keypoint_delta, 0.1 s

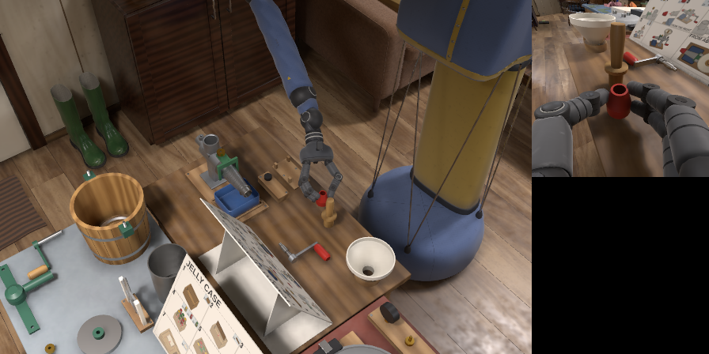R 134 1571 1272, 9 38 -92, -99 -1 -10, 26, tips 0 -27 176, 15 18 178, -15 26 177. Base. Camera 1621, -2 76 65, 100 3 0

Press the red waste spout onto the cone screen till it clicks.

R487473487483526510514523512t500521492i500483493m500484495 B500500500
